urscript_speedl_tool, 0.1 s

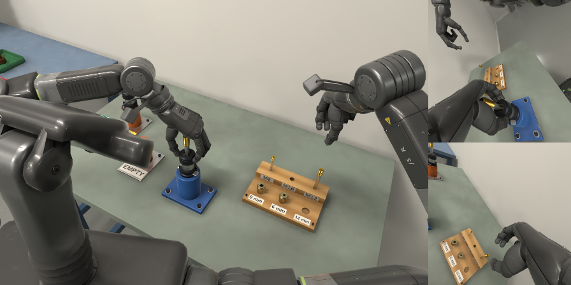R 248 437 501, -1 100 0, 4 0 100, 32, tips 15 23 124, 24 70 125, 6 70 126, -10 40 66, -22 39 59. L -58 550 540, -1 100 0, -97 -1 22, 33, tips 14 -23 124, 25 -71 125, 7 -71 125, -10 -40 57, -22 -41 53. Camera 710, 1 69 73, 100 -2 0

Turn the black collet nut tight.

speedl(in_tool([-0.004, 0.001, 0.002, 0.00, 0.00, 0.00]), a=5) # right
rq_move(170) # right
set_thumb([0.000, 0.000, 0.000]) # right
set_index([0.000, 0.000, 0.000]) # right
set_middle([0.000, 0.000, 0.000]) # right
set_ring([0.000, 0.000, 0.000]) # right
set_little([0.000, 0.000, 0.000]) # right
speedl(in_tool([-0.004, 0.001, 0.002, 0.06, -0.01, 2.02]), a=5) # left
rq_move(206) # left
set_thumb([0.000, 0.000, 0.000]) # left
set_index([0.000, 0.000, 0.000]) # left
set_middle([0.000, 0.000, 0.000]) # left
set_ring([0.000, 0.000, 0.000]) # left
set_little([0.000, 0.000, 0.000]) # left
